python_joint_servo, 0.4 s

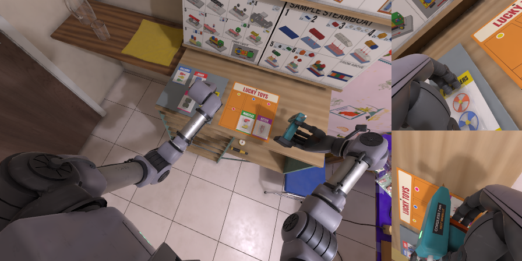R joints 47 2 55 53 -96 94, 651 -90 144, -1 100 -3, 9 -3 -100, 44, tips 14 22 124, 23 80 126, 5 81 125, -13 74 122, -34 75 109. L joints 18 -3 87 -16 -70 21, 581 283 29, 0 0 -100, -94 -34 0, 71, tips 15 -2 124, 24 -88 126, 5 -89 125, -12 -42 55, -28 -40 51. Torso joints 457. Base. Camera 202 37 744, 27 24 -93, 66 -75 0
right.servo_j([0.818, 0.036, 0.964, 0.927, -1.676, 1.643])
right.gripper.move(0.044)
right.move_thumb(0.014, 0.022, 0.124)
right.move_index(0.023, 0.080, 0.126)
right.move_middle(0.005, 0.081, 0.125)
right.move_ring(-0.013, 0.074, 0.122)
right.move_little(-0.034, 0.075, 0.109)
left.servo_j([0.313, -0.058, 1.513, -0.279, -1.215, 0.361])
left.gripper.move(0.071)
left.move_thumb(0.015, -0.002, 0.124)
left.move_index(0.024, -0.088, 0.126)
left.move_middle(0.005, -0.089, 0.125)
left.move_ring(-0.012, -0.042, 0.055)
left.move_little(-0.028, -0.040, 0.051)
torso.move(0.457)
base.move(0.000, 0.000, 0.000)

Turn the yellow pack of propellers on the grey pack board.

right.servo_j([0.820, 0.037, 0.963, 0.927, -1.677, 1.644])
right.gripper.move(0.041)
right.move_thumb(0.014, 0.023, 0.124)
right.move_index(0.023, 0.077, 0.125)
right.move_middle(0.005, 0.079, 0.125)
right.move_little(-0.033, 0.075, 0.109)
left.servo_j([0.311, -0.058, 1.510, -0.279, -1.208, 0.361])
left.gripper.move(0.079)
left.move_thumb(0.015, 0.003, 0.124)
left.move_index(0.024, -0.093, 0.125)
left.move_middle(0.005, -0.093, 0.125)
left.move_ring(-0.012, -0.043, 0.055)
left.move_little(-0.027, -0.040, 0.051)
